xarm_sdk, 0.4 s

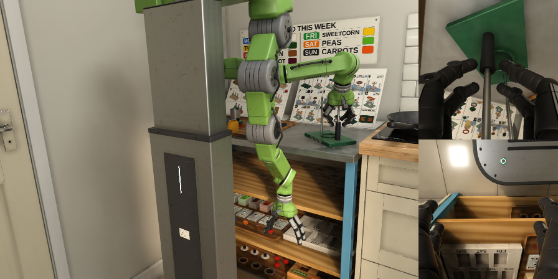R 211 -181 514, 0 0 -100, 0 100 0, 126, tips 18 -74 147, 18 74 147, -18 74 147, -18 -74 147. L 424 -303 954, 39 21 -90, -49 87 0, 28, tips 18 22 146, 18 -22 146, -18 -20 146, -18 20 146. Base. Camera -904 -747 1247, 74 62 -25, 63 -77 -6
right.set_servo_cartesian([211.1, -181.1, 513.7, 180.0, -0.1, -180.0])
right.set_gripper_position(850)
right.move_thumb(18.4, -73.9, 146.7)
right.move_index(18.4, 73.7, 146.7)
right.move_middle(-18.4, 73.7, 146.7)
right.move_ring(-18.4, -73.7, 146.7)
left.set_servo_cartesian([424.0, -303.3, 953.9, -179.7, 26.1, -150.8])
left.set_gripper_position(187)
left.move_thumb(18.2, 21.6, 146.4)
left.move_index(18.4, -22.1, 146.4)
left.move_middle(-18.4, -20.2, 146.1)
left.move_ring(-18.4, 20.2, 146.1)
base.move(0.0, 0.0, 0.0)

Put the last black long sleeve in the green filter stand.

right.set_servo_cartesian([211.1, -181.3, 513.6, 180.0, 0.0, -180.0])
right.move_index(18.4, 73.6, 146.7)
left.set_servo_cartesian([423.9, -302.6, 978.9, -179.8, 26.1, -150.8])
left.set_gripper_position(186)
left.move_thumb(18.2, 21.7, 146.3)
left.move_index(18.4, -22.3, 146.3)
left.move_middle(-18.4, -21.1, 146.5)
left.move_ring(-18.4, 22.0, 146.5)
base.move(0.1, 0.0, 0.0)
